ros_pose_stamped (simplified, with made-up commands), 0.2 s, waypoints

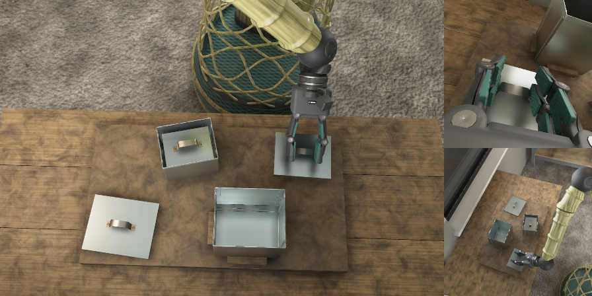R 630 255 107, 79 20 -58, 25 -97 0, 47. Camera 1066 220 1162, -34 -13 -93, -33 94 -1
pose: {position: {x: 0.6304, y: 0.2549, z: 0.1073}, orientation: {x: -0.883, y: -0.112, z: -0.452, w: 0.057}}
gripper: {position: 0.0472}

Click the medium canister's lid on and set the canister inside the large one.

pose: {position: {x: 0.6408, y: 0.2197, z: 0.1425}, orientation: {x: -0.881, y: -0.127, z: -0.451, w: 0.065}}
gripper: {position: 0.0342}
